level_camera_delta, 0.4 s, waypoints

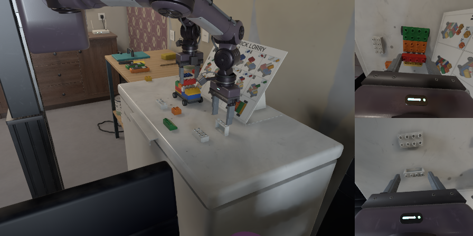R 158 410 803, 0 100 0, -43 0 90, 75. L 53 373 1085, 0 100 0, 90 0 43, 62. Base. Camera 475, 0 46 89, 100 0 0

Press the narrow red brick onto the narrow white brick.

R500500499 L500502500500499500489 B500500500
